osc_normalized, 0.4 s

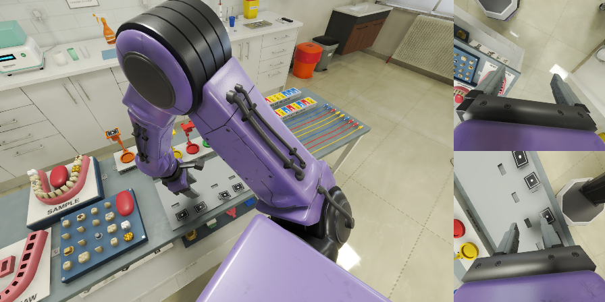R 395 -261 79, -17 -31 -94, -78 62 -6, 46. L 380 448 343, 0 0 -100, 0 100 0, 94. Base. Head -53 48. Camera 98 -62 650, 40 -53 -75, -80 -61 0

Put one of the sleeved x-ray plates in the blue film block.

[-0.041, 0.322, -0.106, -0.026, 0.082, 0.325, 0.03, 0.000, 0.002, -0.001, 0.000, 0.000, 0.000, -1.00, 0.000, 0.000, 0.000, 0.000, 0.000]
